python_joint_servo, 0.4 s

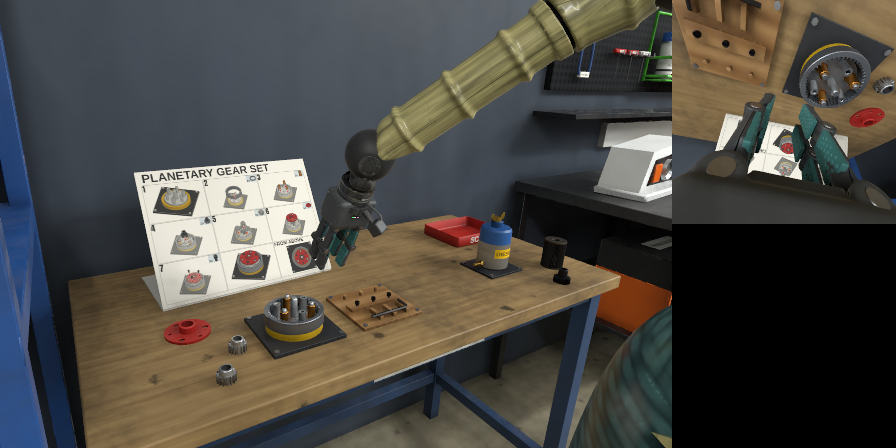R joints 155 14 24 113 -51 -32 55, 749 -108 142, 43 5 -90, 4 100 7, 35. Torso joints 474. Base. Camera 66 376 473, 77 -56 -31, -58 -81 3
arm.servo_j([2.710, 0.242, 0.410, 1.965, -0.883, -0.551, 0.965])
arm.gripper.move(0.035)
torso.move(0.474)
base.move(0.000, 0.000, 0.000)

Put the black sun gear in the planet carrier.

arm.servo_j([2.834, 0.385, 0.273, 2.089, -0.906, -0.550, 0.941])
